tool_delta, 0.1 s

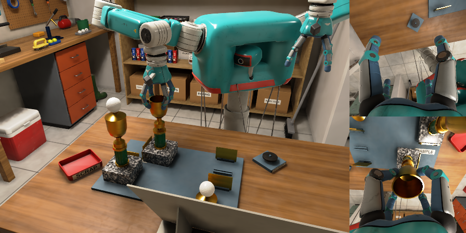R -59 362 753, -1 100 -1, -53 0 85, 52, tips 0 -32 123, 33 0 123, 0 33 123, -33 0 122. L 398 238 768, 0 100 0, -96 0 -28, 126, tips 0 73 123, 73 0 123, 0 -73 123, -73 0 123. Camera 586, -1 48 88, 100 2 0

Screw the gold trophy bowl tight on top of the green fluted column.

R500501504500500500485t500525490i465500483m500465483r535500483 L500500500500500500500
